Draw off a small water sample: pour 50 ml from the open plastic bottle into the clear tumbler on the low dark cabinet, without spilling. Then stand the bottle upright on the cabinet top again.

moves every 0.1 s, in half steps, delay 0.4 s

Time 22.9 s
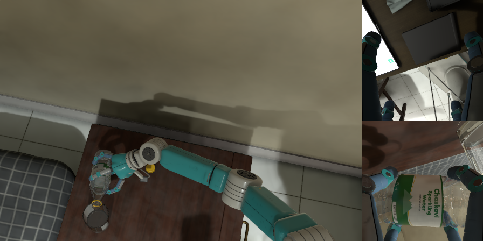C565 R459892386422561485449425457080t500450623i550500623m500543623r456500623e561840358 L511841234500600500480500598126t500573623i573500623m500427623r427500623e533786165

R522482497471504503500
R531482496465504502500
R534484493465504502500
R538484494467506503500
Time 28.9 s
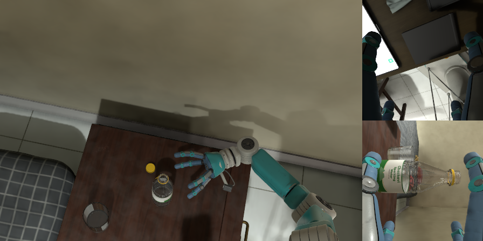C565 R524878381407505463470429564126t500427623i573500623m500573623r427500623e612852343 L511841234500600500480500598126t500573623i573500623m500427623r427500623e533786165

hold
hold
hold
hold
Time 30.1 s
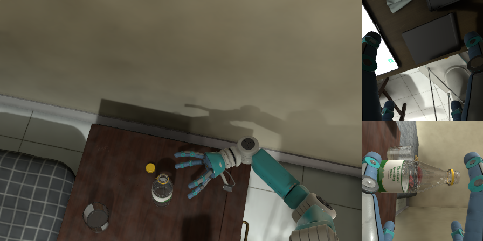C565 R524878381407505463471429564126t500427623i573500623m500573623r427500623e612852343 L512841234500600500480500598126t500573623i573500623m500427623r427500623e533786165

hold
hold
hold
hold
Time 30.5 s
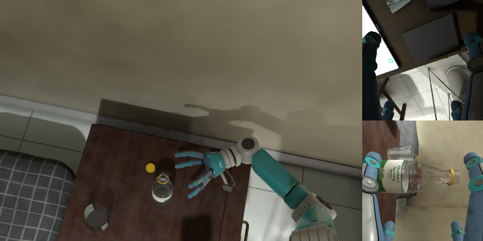C565 R524878381407505463471429564126t500427623i573500623m500573623r427500623e612852343 L512841234500600500480500598126t500573623i573500623m500427623r427500623e533786165

done
